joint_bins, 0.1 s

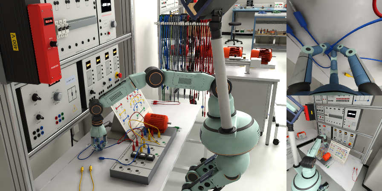R joints -31 63 48 -6 61 -94, 554 353 28, 0 0 -100, -60 80 0, 6, tips 0 -21 146, 5 1 147, -6 2 147. Torso joints 219. Base. Camera -184 1589 881, 33 -87 -36, -94 -34 -3

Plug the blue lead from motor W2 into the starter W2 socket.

128 126 129 128 130 128 6 128 128 128 128 128 128 128 128 128 128 128 128 128
